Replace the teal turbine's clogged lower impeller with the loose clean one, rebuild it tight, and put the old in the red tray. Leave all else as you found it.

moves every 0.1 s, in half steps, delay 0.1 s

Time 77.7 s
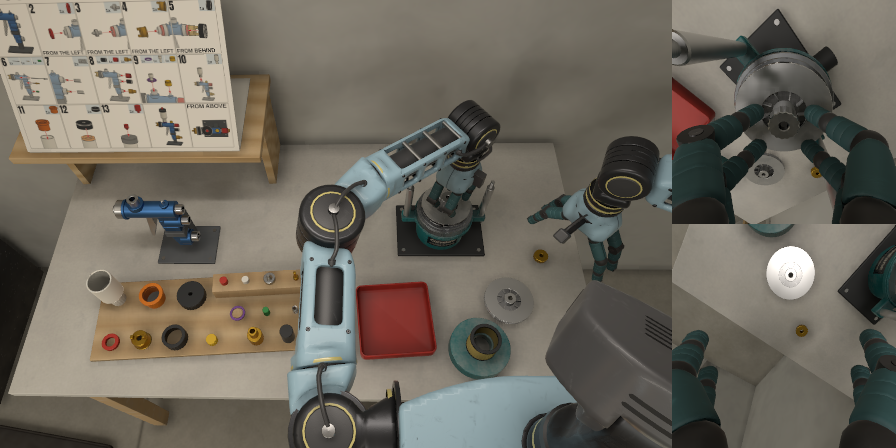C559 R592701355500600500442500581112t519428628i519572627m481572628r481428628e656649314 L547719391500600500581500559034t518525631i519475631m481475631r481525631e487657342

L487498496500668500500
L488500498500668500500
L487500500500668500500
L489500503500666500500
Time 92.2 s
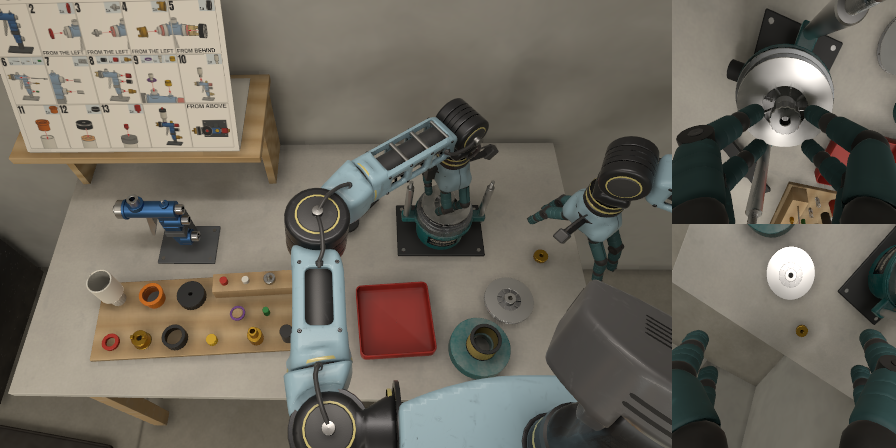C559 R592701355500600500442500581112t519428628i519572627m481572628r481428628e657649314 L542718392500600500520500402033t518525631i519475631m481475631r481525631e484659342

L492500506500572500500t500493499i500512497m500512497r500488497
Lt500501500i500505500m500504500r500495500
Li500499500m500504500
Lm500502501r500498501
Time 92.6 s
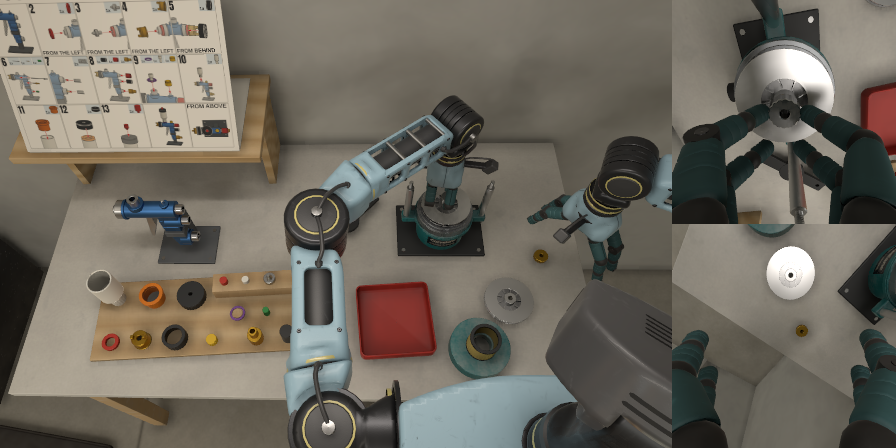C559 R592701355500600500442500581112t519428628i519572627m481572628r481428628e657649314 L541719393500600500479500402026t518522631i519480631m481483630r481517630e484659342

Lm500503501r500497501
Lt500497500i500505499m500502500r500497499
Lt500490497i500517495m500513495r500486494
Lt500483494i500527489m500522489r500477488
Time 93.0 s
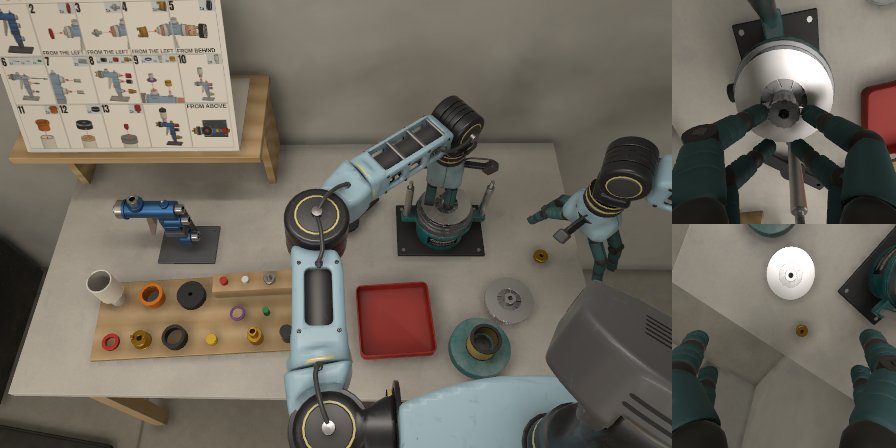C559 R592701355500600500442500581112t519428628i519572627m481572628r481428628e657649314 L541719393500600500478500402023t518520631i519481631m481487630r481512630e484659342

Lt500482493i500529487m500524487r500476487
Lt500482493i500529486m500518490
Lr500484491
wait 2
L497498489500450500500
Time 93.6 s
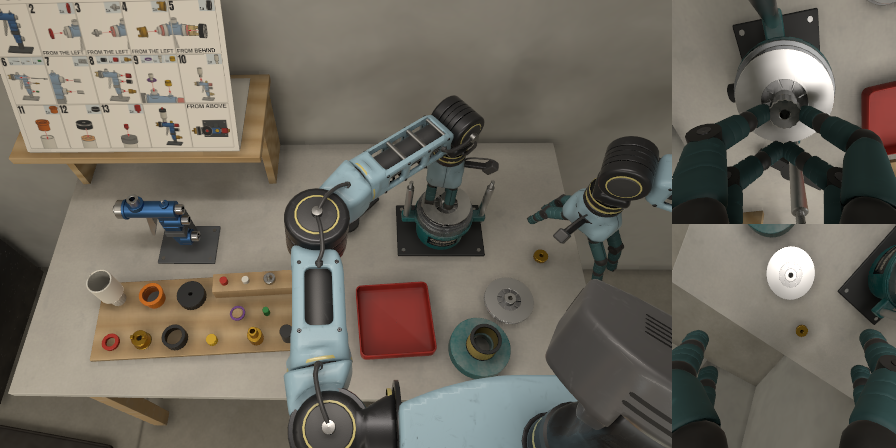C559 R592701355500600500442500581112t519428628i519572627m481572628r481428628e657649314 L541719393500600500478500402020t518519630i519482631m481494627r481505627e484659342

L498498480500400500500
L502498475500360500500
L507498473500342500500e494488498
L513498475501336498500
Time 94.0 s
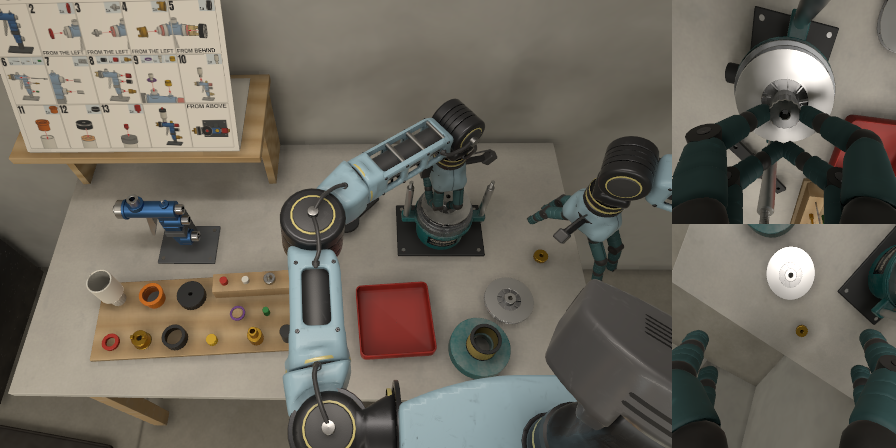C559 R592701355500600500442500581112t519428628i519572627m481572628r481428628e657649314 L541719391500600500526500404020t518519630i519482631m481494627r481505627e482659342

L516498478501334498500
L520498483501332498500
L523498489500332500500
L525498494500332500500
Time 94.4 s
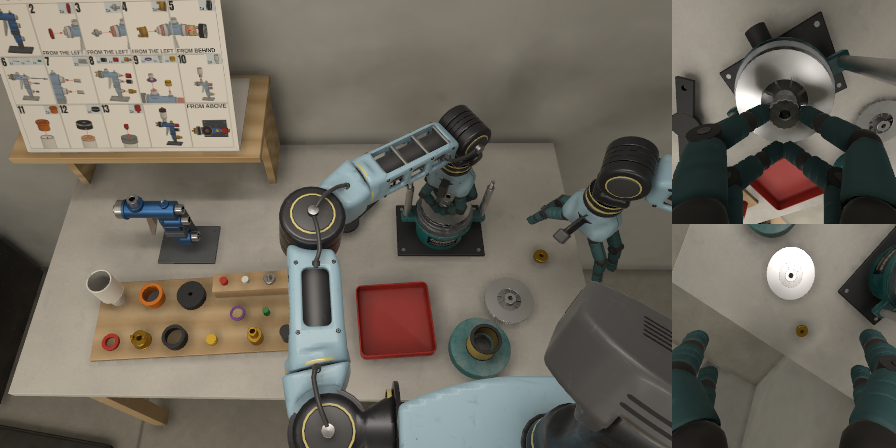C559 R592701355500600500442500581112t519428628i519572627m481572628r481428628e656650314 L544719388500600501591500459020t518519630i519482630m481494627r481505627e482657342

L525498500500332500500
L523498506501332498500
L522498511501332498500
L518498516501332498500
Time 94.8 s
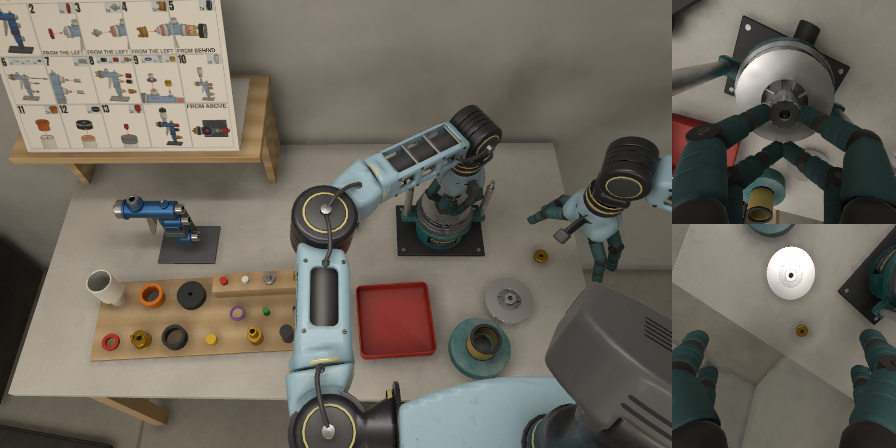C559 R592701355500600500442500581112t519428628i519572627m481572628r481428628e656650314 L548719388500600500584500554020t518519630i519482631m481494627r481505627e487657342

L515498520500332500500
L507498523500334500500
L503498524500334500500
L496498524500334500500
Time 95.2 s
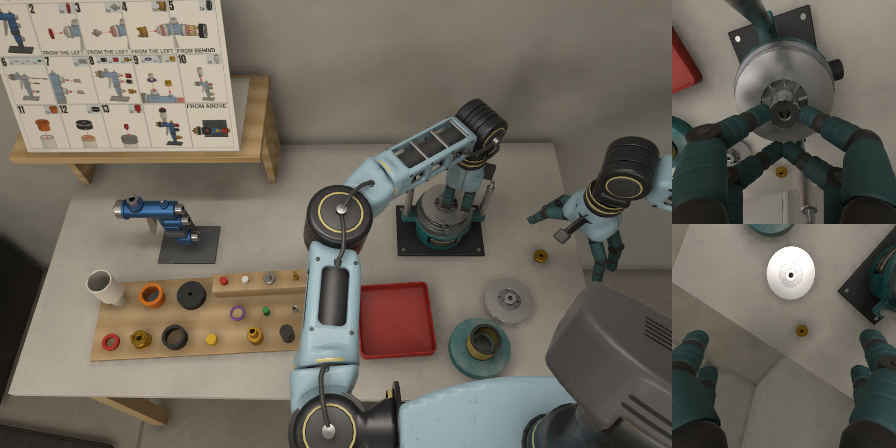C559 R592701355500600500442500581112t519428628i519572627m481572628r481428628e656650314 L550718391500600500522500598020t518519630i519482631m481494627r481505627e491657342

L490498524502332501500
L485498520502332501500
L481498519502332501500
L477498513501334498500
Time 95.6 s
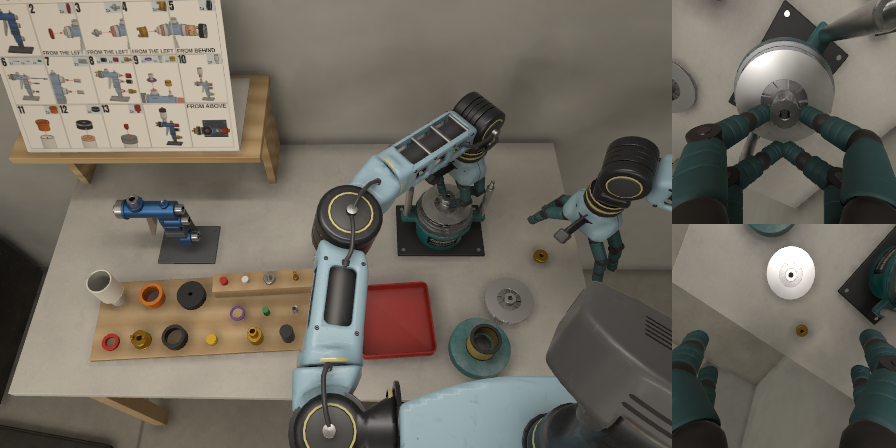C559 R592701355500600500442500581112t519428628i519572627m481572628r481428628e656650314 L549718395500600500430500571020t518519630i519482631m481494627r481505627e494657342

L474498508501334498500
L472498503500334500500e486484498
L472496497500340500500e485484501
L478494495500382500500
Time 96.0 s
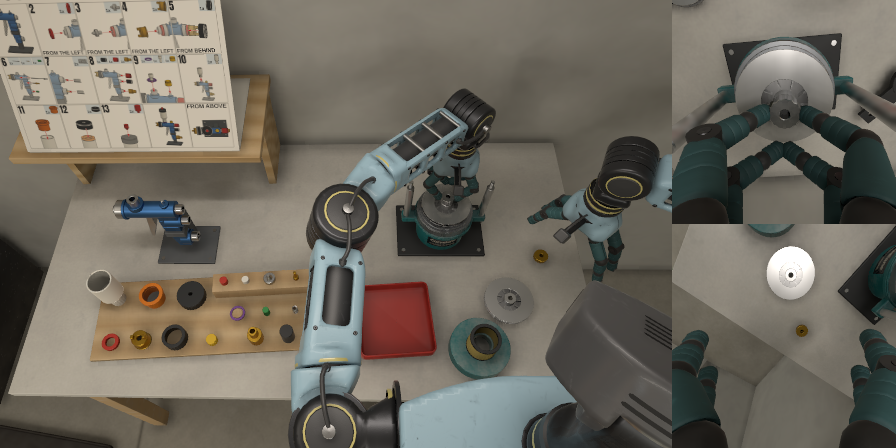C559 R592701355500600500442500581112t519428628i519572627m481572628r481428628e656650314 L546718397500600500400500492020t518519630i519482631m481494627r481505627e492655342

L487490496500430500500
hold
L497494497
hold
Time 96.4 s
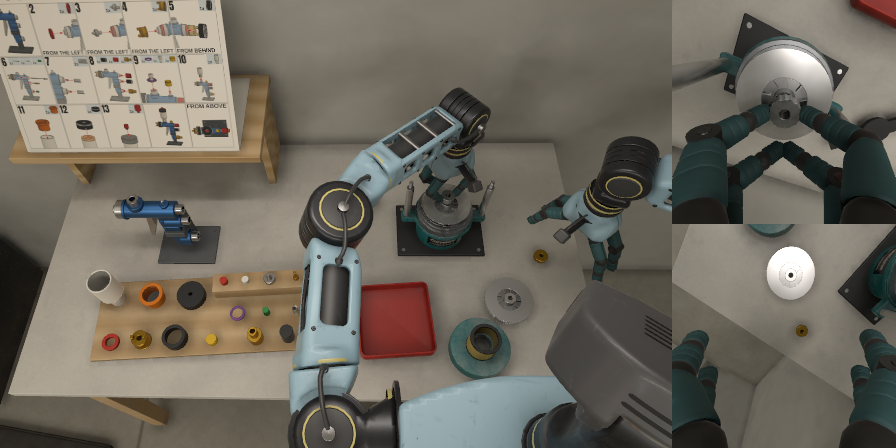C559 R592701355500600500442500581112t519428628i519572627m481572628r481428628e657649314 L544717397500600500407500462020t518519630i519482631m481494627r481505627e490654342

hold
hold
L497486497
R496496499 L497468497
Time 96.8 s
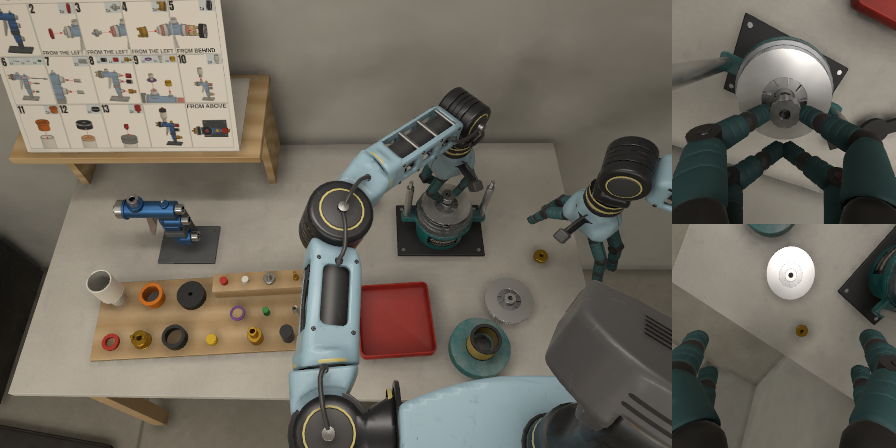C559 R592701355500600500442500581112t519428628i519572627m481572628r481428628e656649314 L544717397500600500408500462020t518519630i519482631m481494627r481505627e490654342

R485484508 L495436496
R468470521 L490408492500502500500
R437464544 L467392479500508500500
R407470566 L440394463500516500500
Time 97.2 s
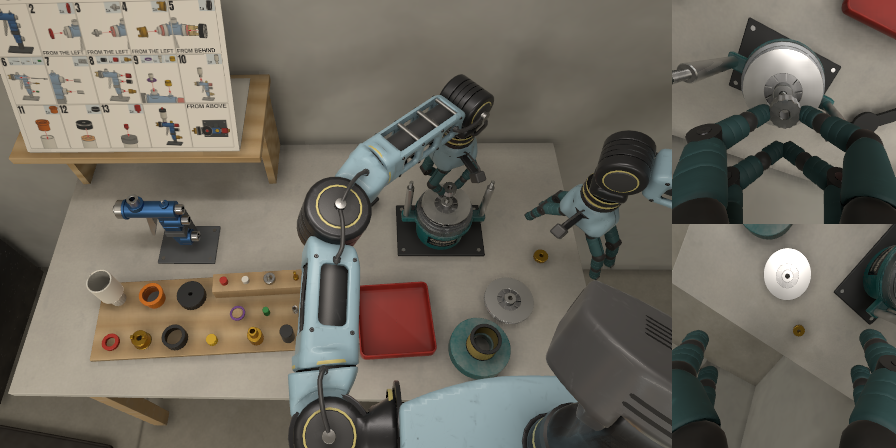C559 R590699357500600500442500581112t519428628i519572627m481572628r481428628e655649315 L543708396500600500407500462020t518519630i519482631m481494627r481505627e490650342

R382482583e381482581 L404418445500528500500
R368498593e362488579 L378454430500538500500
R362526598 L360498420498546499500
R362556600 L356542414498548499500
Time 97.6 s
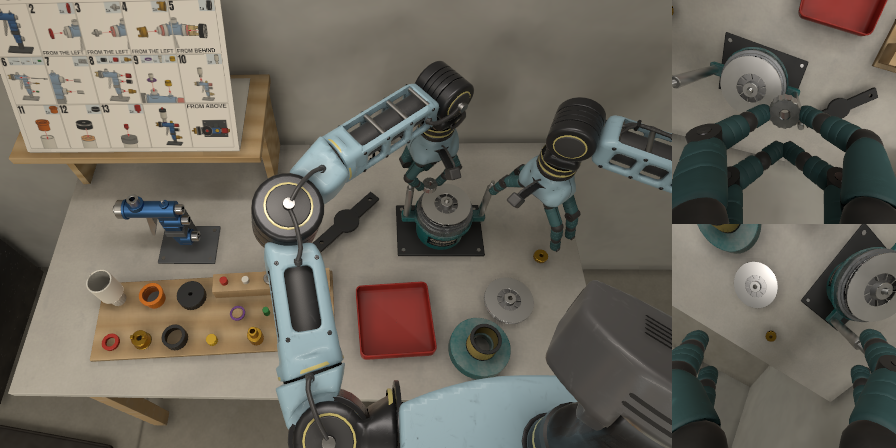C559 R571697372500600499442501581112t519428628i519572627m481572628r481428628e634646330 L527696388500600501402500479020t518519630i519482631m481494627r481505627e468642337

R364584598 L366588420497544501500
R373596593 L384626430497538501500
R397588576 L418652448497526501500
R426568553 L451662465497516501500
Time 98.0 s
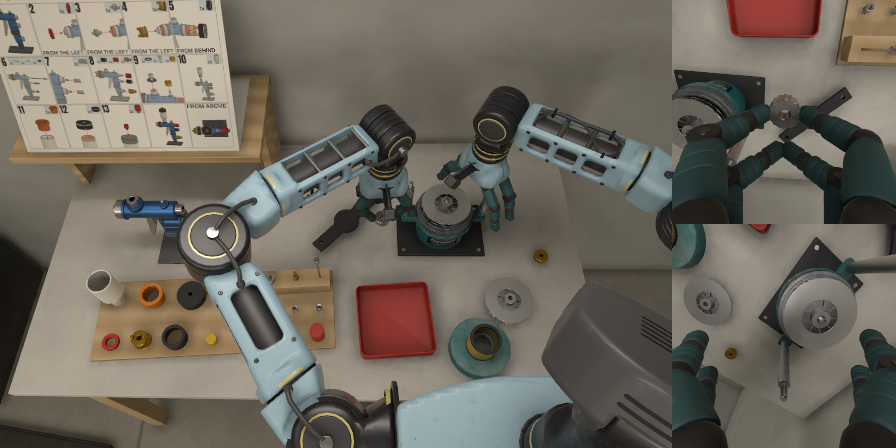C559 R553708386500600498442502581112t519428628i519572627m481572628r481428628e615651336 L509709378500600501400500499020t518519630i519482631m481494627r481505627e452647330

R456540530 L477660480e489556501
L494652487t501483494i499529485
L500632494
L501610496
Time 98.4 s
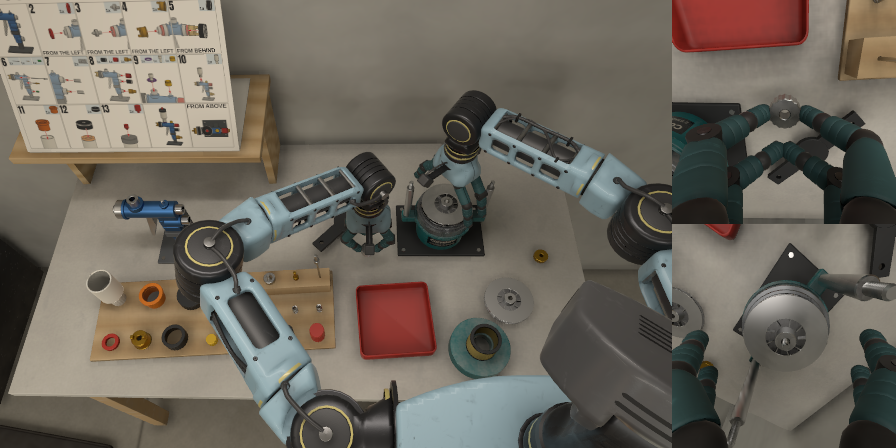C559 R545715392500600499442500581112t519428628i519572627m481572628r481428628e600657337 L505734375500600500400500504020t518519630i519482630m481494627r481505627e447656329

L501580498
L501554498
L501530496
hold
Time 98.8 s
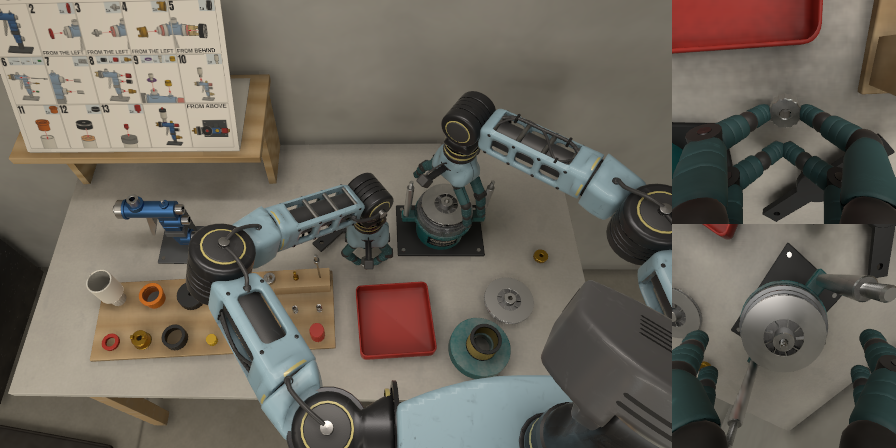C559 R545715392500600500442500581112t519428628i519572627m481572628r481428628e600657337 L504747375500600500400500504020t519519630i519482630m481494627r481505627e449662331

hold
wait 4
R503500497 L503498499
R505500497 L504498501
hold
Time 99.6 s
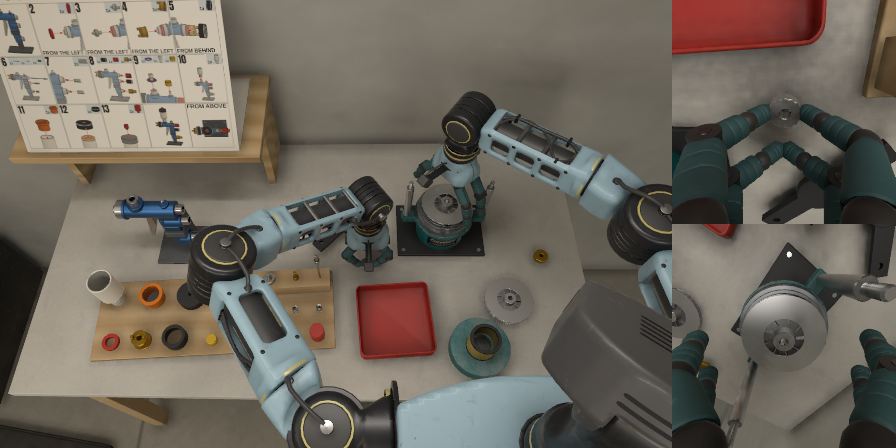C559 R545715392500600500442500581112t519428628i519572627m481572628r481428628e600657337 L505748375500600500400500504020t519519630i519482630m481494627r481505627e449663331

hold
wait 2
R501508496 L501506496
R503522499 L501514496
R503544499 L501520496
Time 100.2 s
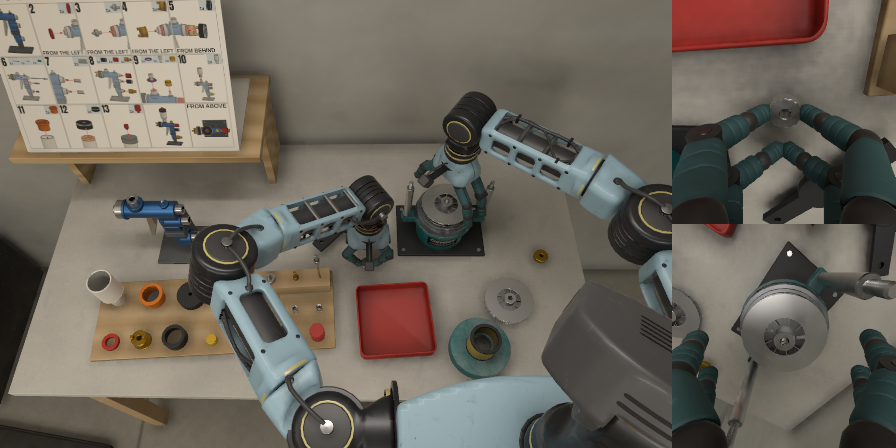C559 R546716392500600500442500581112t519428628i519572627m481572628r481428628e600658338 L505748376500600500400500504020t519519630i519482630m481494627r481505627e450664331

R503562499e489528501 L501518496t500487495i500523490m500513493r500488493
R501570496e490532499 L501512496t500496499i500508498m500504498r500496498
R501566496e490528499 Lt500501500i500499500m500499500r500501500
R501552496 Lt500503500i500497500m500497500r500503500
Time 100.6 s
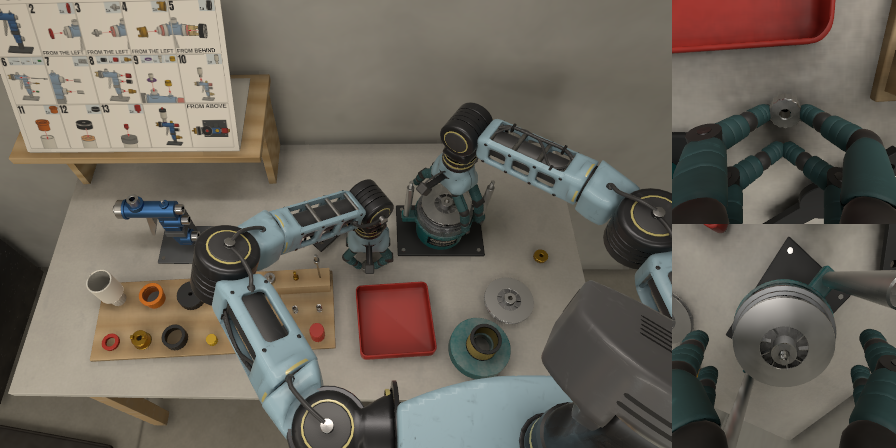C559 R546723392500600500442500581112t519428628i519572627m481572628r481428628e600661338 L505751375500600500400500504021t519520630i519482631m481494627r481505627e450665331

R503536497 Lt500505500i500495500m500495500r500505500
R503522497 Lt500509500i500491500m500486502r500515503
L503496499t500507500i500493500m500485503r500517503
Lt500502501i500496500m500486503r500515503
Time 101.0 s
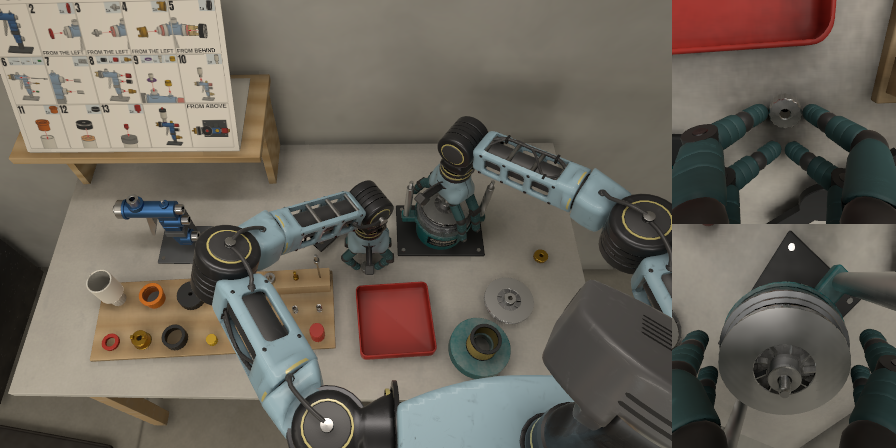C559 R546730392500600500442500581112t519428628i519572627m481572628r481428628e599664337 L505751375500600500400500504032t519525630i519477631m481488628r481511627e451664331

Rt500505503i500496503m500495503r500506503 Lr500509502
Rt500511504i500489504m500489504r500512504 L501498498m500495501r500505501
Rt500511503i500489503m500489503 Lr500503501
R501500498t500510501i500489501m500489501r500511501
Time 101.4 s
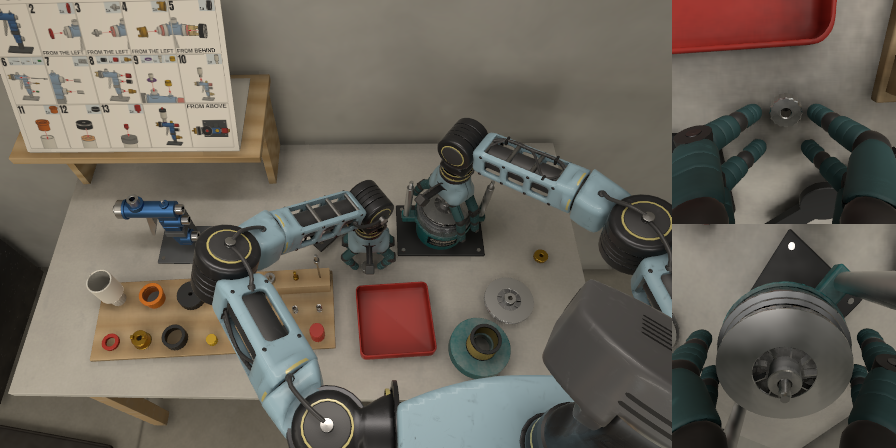C559 R546731392500600500442500581112t519432630i519569629m481568630r481432630e599664337 L505751375500600500400500504038t519527631i519473631m481475631r481525631e451664331

Rt500506501i500495501m500495501r500504501 Lm500499500
Rt500508503i500486504m500487504r500513504
Rt500516504i500473506m500474506r500526505
Rt500522504i500464505m500464505r500535504
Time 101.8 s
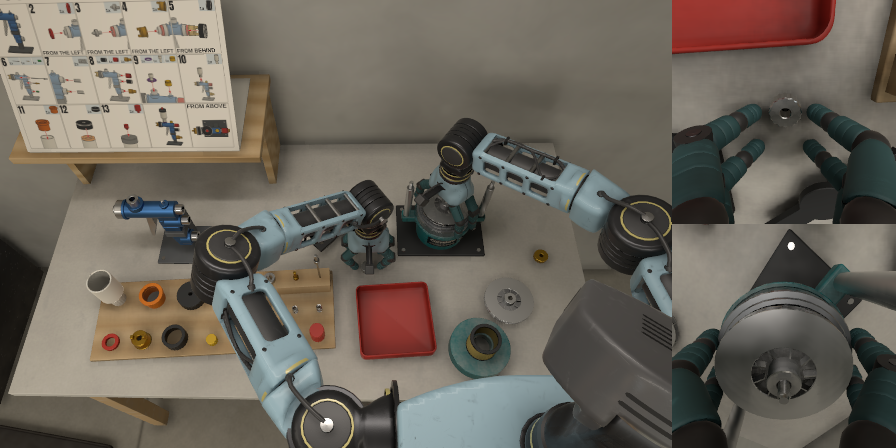C559 R546731392500600500442500581108t519439631i519563630m481562631r481438631e599664337 L505751375500600500400500504038t519527631i519473631m481474631r481527631e450664331

hold
Rm500466503
Rm500467503
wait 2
R503492497
R503482497
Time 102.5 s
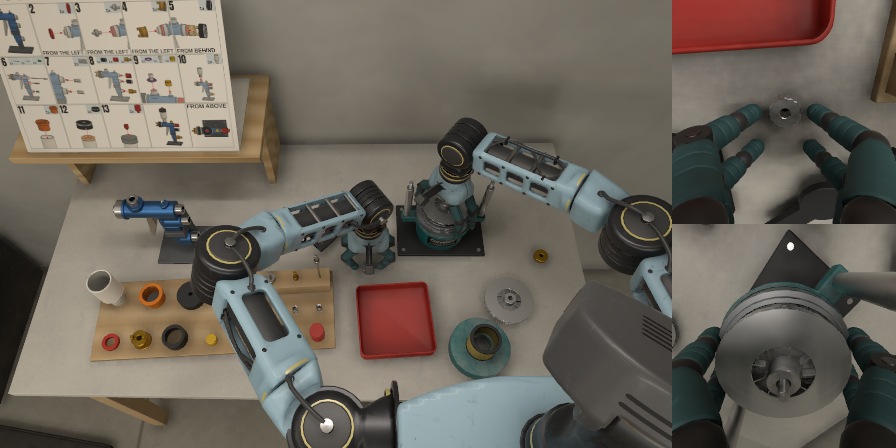C559 R546731392500600500442499581104t520440632i519561632m481560632r481440632e599664337 L505751375500600500400500504038t519527631i519473631m481473631r481527631e450664331

R503460497
R501434496 L501496496
R501402496 L501482496
R503378497 L501462496t499496500i500504500m500504500r500496500
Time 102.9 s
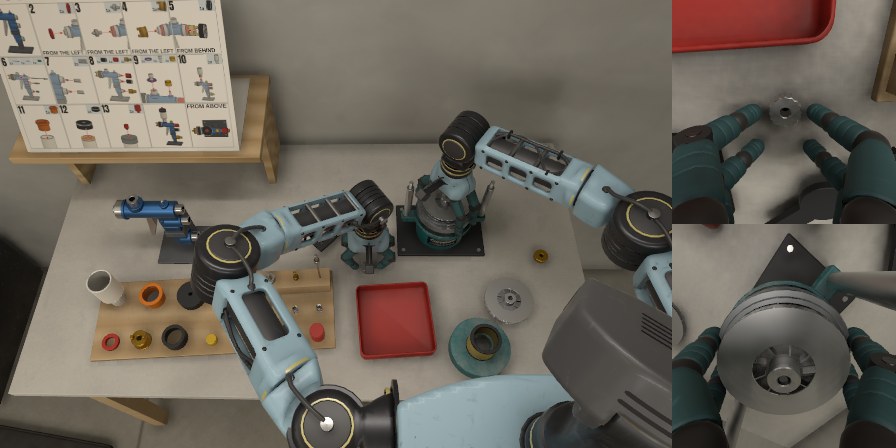C559 R546723392500600500442500581104t520440632i519561632m481560632r481440632e600660338 L505751375500600500400500504038t519527631i519473631m481473631r481527631e450664331

R503358497 L501426496t499494498i500508498m500507498r500492498
R505350497500498500500e486432491 L503392497t500497500i500503500m500503500r500497500
R513368498500482500500e490438491 L504362499500502500500t500493498i500509498m500509498r500490497
R529396501500460500500 L512346502500506500500t500501501i500499501m500499501r500501501
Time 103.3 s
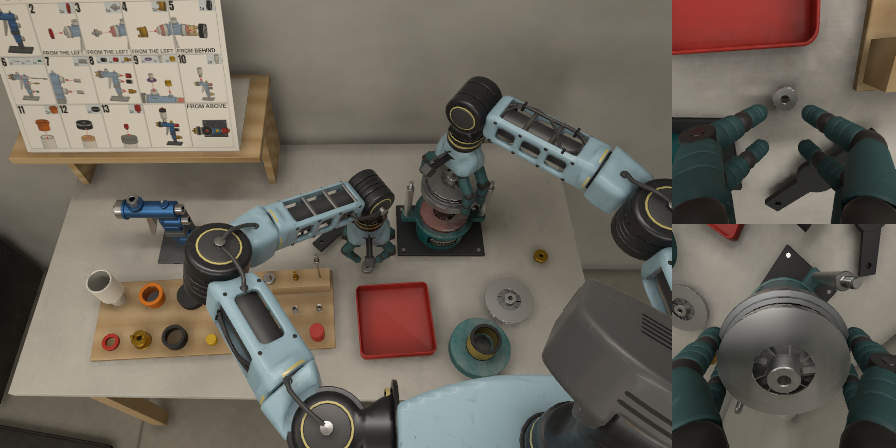C559 R546704392500600500441500581104t520440632i519561632m481560632r481440632e600653337 L505740375500600500400500503029t519523631i519478630m481478630r481522630e448661330

R559436507500424500500t498521503i501467503m501467503r501533503 L535338514500518500500
R589466512498392499500 L565336526500534500500t500503501e551436525
R614486519500370500500i501467503m501467503r501533503 L599340543499556502500e589438544
R630496522498358499500i501467503m501467503r501533503 L627350555499574502500e623444555
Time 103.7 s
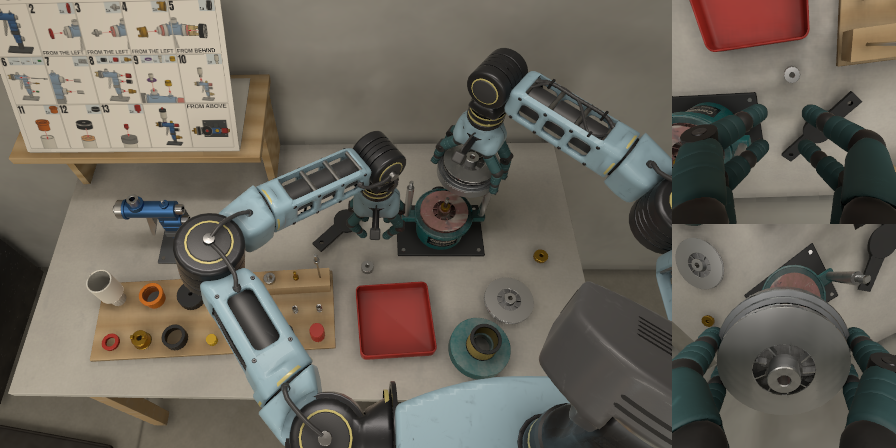C559 R557694394500600500410500544104t520440632i519561632m481560632r481440632e608648336 L512713379500600501402500518029t518523631i519478631m481477631r481522631e452649331

R637498524500354500500i501467503m501467503r501533503 L644382560500586500500r500501500e644460556
R640502523501352498500i502467503m502467503r502533503 L650422562500592500500
R636518522501352498500t497521503i502467503m502467503r502533503 L646482561500590500500
R627544519501356498500i502467503m502467503r502533503e571526488 L637532556500582500500
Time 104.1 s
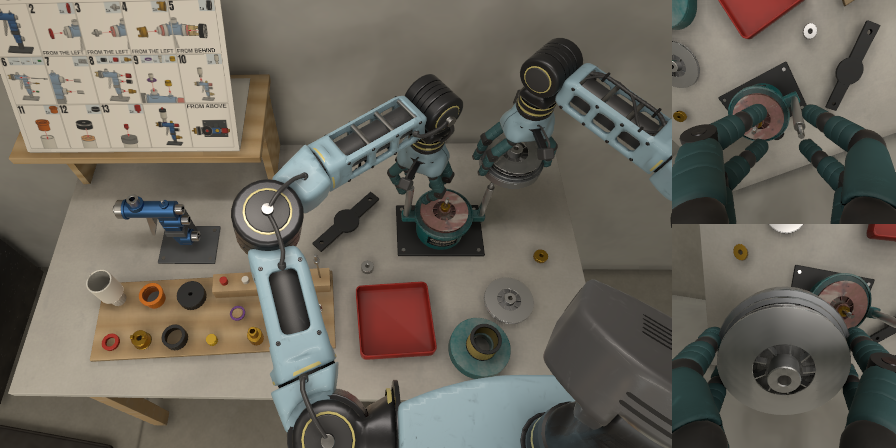C559 R578695398499600500405499468104t520440632i519561632m481560632r481440632e622649335 L534698388500600500420500559030t518523631i519477631m481477631r481523631e475645339

R604584516501372498500i502467503m502467503r502533503e558540492 L611572545501564498500
R578618513501396498500i502467503m502467503r502533503e542550493 L580590531503544499500
R549646506501430498500i502467503m502467503r502533503 L545582517503526499500
R523658501501460498500i502467503m502467503r502533503 L521562507
